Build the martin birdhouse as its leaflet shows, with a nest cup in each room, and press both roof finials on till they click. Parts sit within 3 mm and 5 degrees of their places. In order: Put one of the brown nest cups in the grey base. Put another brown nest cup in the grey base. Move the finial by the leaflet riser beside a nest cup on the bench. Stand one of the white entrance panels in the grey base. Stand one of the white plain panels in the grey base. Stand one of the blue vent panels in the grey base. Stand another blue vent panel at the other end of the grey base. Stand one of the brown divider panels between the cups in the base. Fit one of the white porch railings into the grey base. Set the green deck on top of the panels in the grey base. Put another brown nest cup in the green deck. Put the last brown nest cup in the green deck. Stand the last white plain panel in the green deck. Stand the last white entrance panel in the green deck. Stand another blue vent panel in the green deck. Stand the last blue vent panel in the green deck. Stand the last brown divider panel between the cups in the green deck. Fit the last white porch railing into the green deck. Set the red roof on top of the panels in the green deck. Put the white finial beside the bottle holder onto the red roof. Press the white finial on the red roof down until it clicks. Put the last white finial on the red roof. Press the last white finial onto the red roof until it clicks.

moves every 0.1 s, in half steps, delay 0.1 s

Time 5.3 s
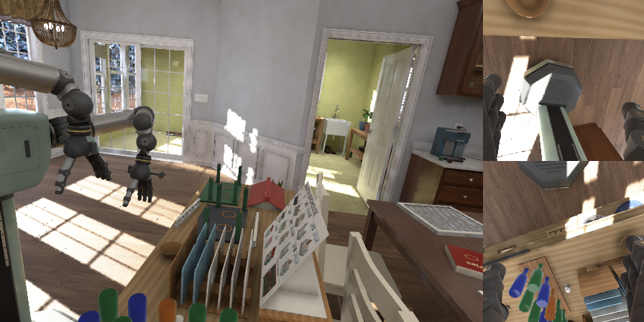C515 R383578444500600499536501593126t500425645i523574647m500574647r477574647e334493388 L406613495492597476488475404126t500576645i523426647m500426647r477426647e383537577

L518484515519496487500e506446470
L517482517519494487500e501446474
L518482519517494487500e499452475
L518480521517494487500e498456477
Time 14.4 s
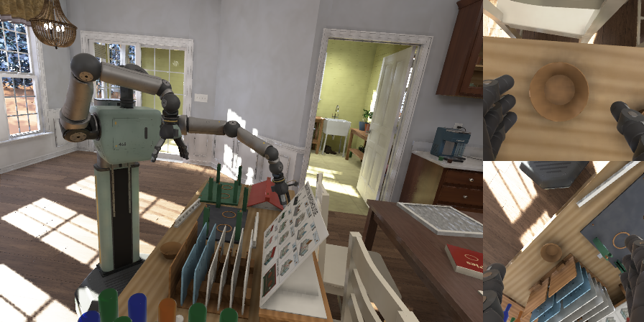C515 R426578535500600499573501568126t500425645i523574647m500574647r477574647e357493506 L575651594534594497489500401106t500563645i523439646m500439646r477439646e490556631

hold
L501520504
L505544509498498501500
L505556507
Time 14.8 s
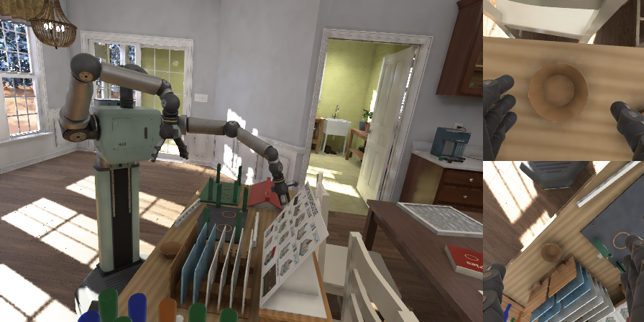C515 R426578535500600499573501568126t500425645i523574647m500574647r477574647e357493506 L575655595534594497490500401106t500563645i523439646m500439646r477439646e490559630

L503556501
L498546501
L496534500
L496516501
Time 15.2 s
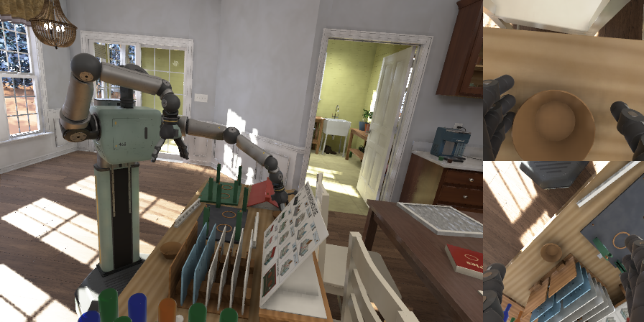C515 R426578535499600499573501568126t500425645i523574647m500574647r477574647e357493506 L577666595534594496490500400106t500563645i523439646m500439646r477439646e490566625

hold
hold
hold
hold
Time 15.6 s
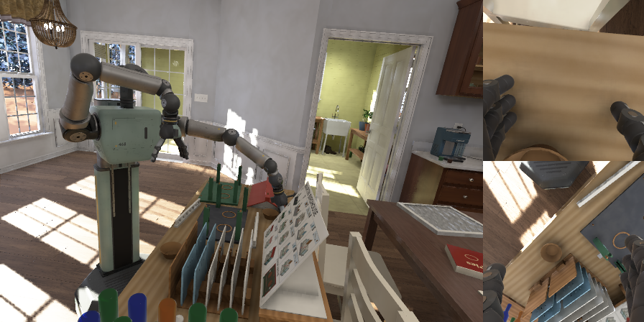C515 R426578535499600499573501568126t500425645i523574647m500574647r477574647e357493506 L577668595534594496490500400106t500563645i523439646m500439646r477439646e490567625

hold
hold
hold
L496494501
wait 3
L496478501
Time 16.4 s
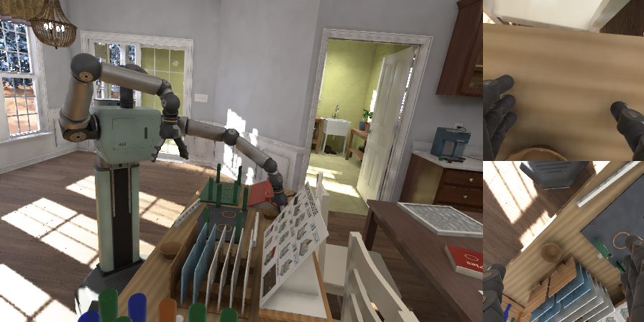C515 R426578535499600499573501568126t500425645i523574647m500574647r477574647e357493506 L577668595534594496490500400106t500563645i523439646m500439646r477439646e490566625

L496456501
L496440501
L496434501
L498446501
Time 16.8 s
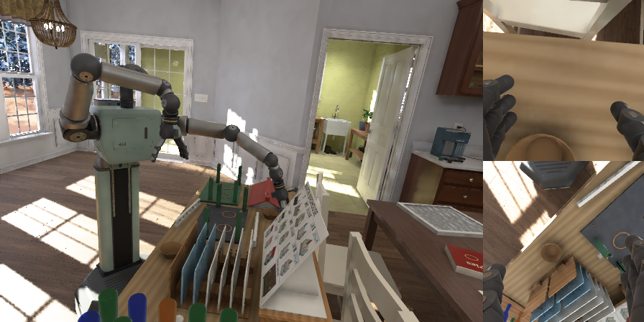C515 R426578535499600499573501568126t500425645i523574647m500574647r477574647e357493506 L576657595534594496490499400106t500563645i523439646m500439646r477439646e490559630

L498462501
L497480499
hold
hold
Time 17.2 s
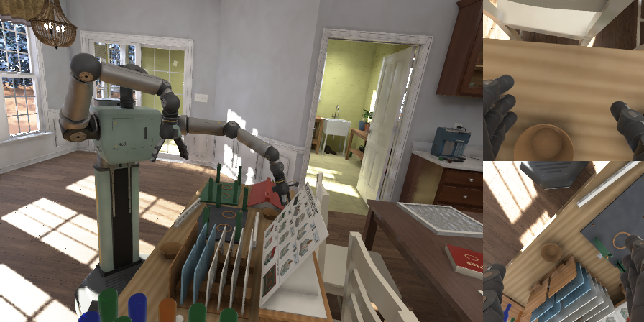C515 R426578535499600500573501568126t500425645i523574647m500574647r477574647e357493506 L577652595534594496490500400106t500563645i523439646m500439646r477439646e490557630

L469496509
L441494519
L419494530
L409494531e483502594
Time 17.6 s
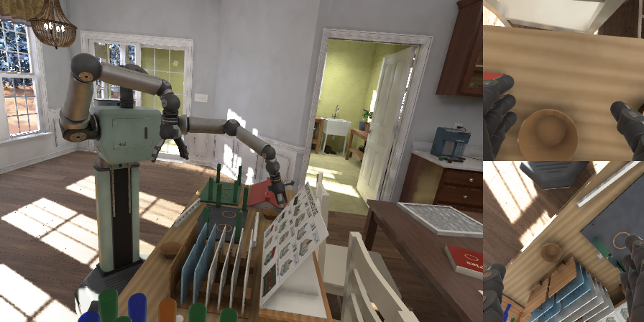C515 R426578535499600500573501568126t500425645i523574647m500574647r477574647e357493506 L566652599534594496490500400106t500563645i523439646m500439646r477439646e489554644

L424494524500502500500e483504570
L449496517e489502540
L475498507
hold
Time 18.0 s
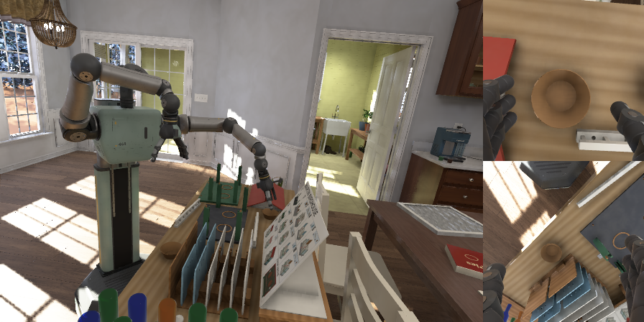C515 R426578535499600500573501568126t500425645i523574647m500574647r477574647e357493505 L554652603534594496489500401106t500563645i523439646m500439646r477439646e486555656

L497498499
hold
L496500501
L496520501
L496544500501498502500
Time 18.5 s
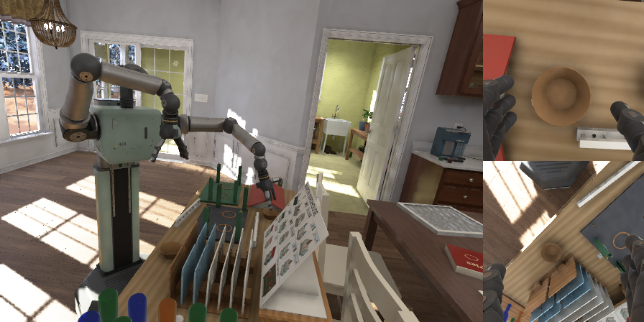C515 R426578535499600499573501568126t500425645i523574647m500574647r477574647e357493506 L554652603534594496489500401106t500563645i523439646m500439646r477439646e486555656

L496556500
L496556500
L496548500
L496536500
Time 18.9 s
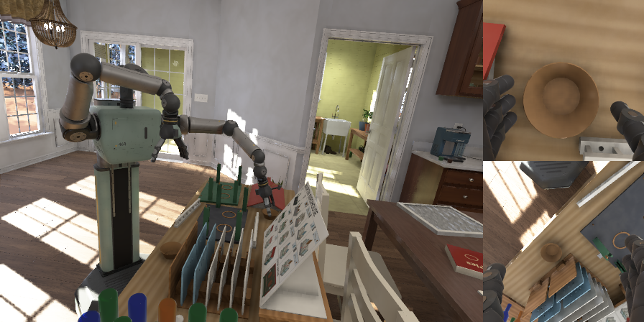C515 R426578535499600499573501568126t500425645i523574647m500574647r477574647e357493506 L554665603533594497490500400106t500563645i523439646m500439646r477439646e487559651

L496518501
L496504501
hold
hold
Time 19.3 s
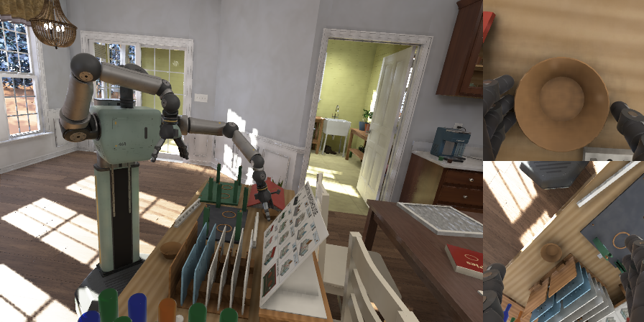C515 R426578535500600499573501568126t500425645i523574647m500574647r477574647e357493505 L554668603533594497490500400106t500563645i523439646m500439646r477439646e487561651

Lt500496500i500503500m500503500r500503500
Lt500493500i500506500m500506500r500506500
Lt500490500i500509500m500509500r500509500
Lt500490500i500511500m500511500r500511500
Lt500492500i500511500m500511500r500512500
Lt500494500i500511500m500511500r500512500
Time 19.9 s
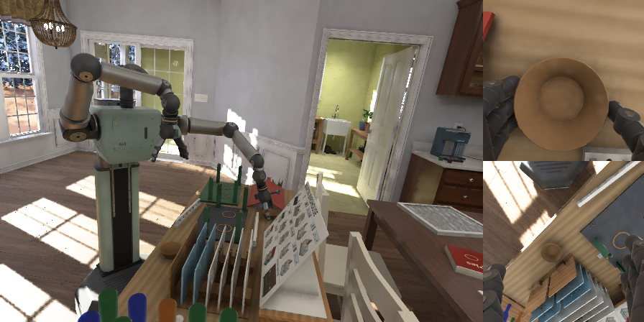C515 R426578535499600499573501568126t500425645i523574647m500574647r477574647e357493506 L554668603533594497490500400086t500553645i523449646m500449646r477449646e487561651

Lt500495500i500506500m500506500r500506500
Lt500502500i500501500m500501500r500501500
Lt500500501i500503500m500501500r500501500
Lt500494501i500506500m500504500r500503500
